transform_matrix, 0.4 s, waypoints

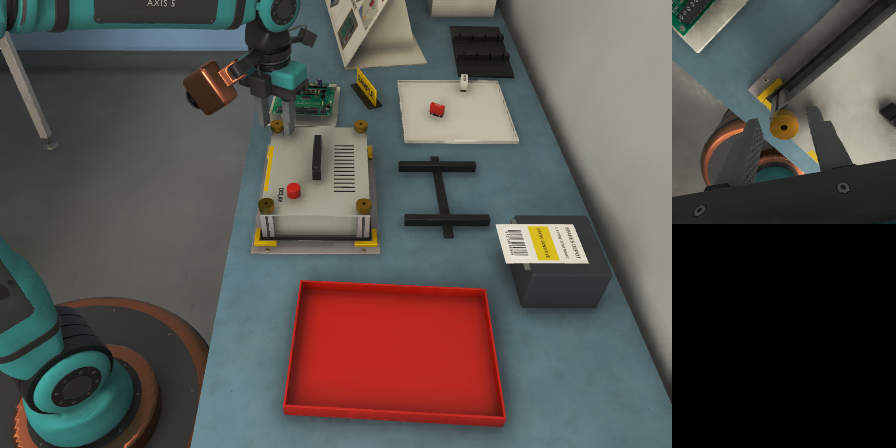R 380 373 74, 0 0 -100, 92 -40 0, 42. Camera 582 -466 671, -8 70 -70, 99 11 0
matrix: 0.398 0.917 0.003 0.380 0.917 -0.398 -0.004 0.373 -0.002 0.004 -1.000 0.074; gripper: 0.042

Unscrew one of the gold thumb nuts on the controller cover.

matrix: 0.398 0.918 -0.002 0.381 0.918 -0.398 0.003 0.373 0.002 -0.003 -1.000 0.073; gripper: 0.002
